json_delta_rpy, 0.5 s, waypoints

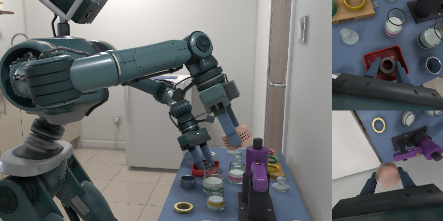R 555 -286 229, 45 -5 -89, 9 100 -1, 56. L 468 79 25, 46 -27 -85, -51 -86 0, 40. Base. Camera 544 -1045 435, -18 96 -20, 98 18 0

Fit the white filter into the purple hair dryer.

{"right": {"position": {"x": 0.2, "y": 0.1, "z": -0.3}, "rotation": {"roll": 0.1, "pitch": 0.0, "yaw": 0.0}, "grip": 0.43}, "left": {"position": {"x": -0.2, "y": 0.1, "z": 9.2}, "rotation": {"roll": 0.1, "pitch": 0.2, "yaw": 0.0}, "grip": 0.49}, "base": {"forward": 0.5, "left": -0.5, "turn_left": 0.0}}
